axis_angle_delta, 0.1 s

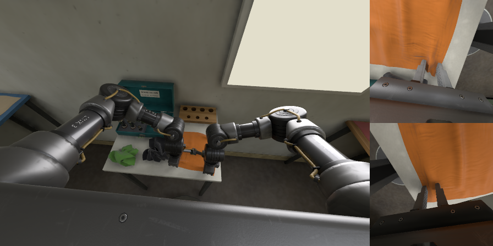R 348 -93 14, 0 0 -100, 99 -14 0, 21. L 371 71 14, 0 0 -100, -99 14 0, 27. Base. Head 5 55. Camera 122 6 741, 57 5 -82, 9 -100 0

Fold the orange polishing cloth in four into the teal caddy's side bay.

right position: -0.4 0.1 -0.1; rotation: 0.28 0.96 -0.02 0.1; gripper: 2.3
left position: -0.6 0.2 -0.2; rotation: -0.40 0.91 0.14 0.3; gripper: 3.0
base: 0.0 0.0 0.0
head: 0.1 0.0
